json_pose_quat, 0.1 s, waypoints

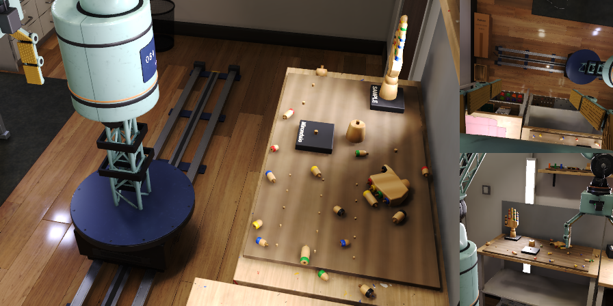R 105 -650 347, 0 0 -100, 0 100 0, 176. Base. Camera 690 -1370 917, -16 75 -64, 98 21 0
{"arm": {"position": [0.105, -0.650, 0.347], "rotation": [0.000, 0.000, -1.000, 0.000], "gripper": 0.176}, "base": [0.000, 0.000, 0.000]}

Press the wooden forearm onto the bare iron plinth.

{"base": [0.000, -0.001, 0.000]}
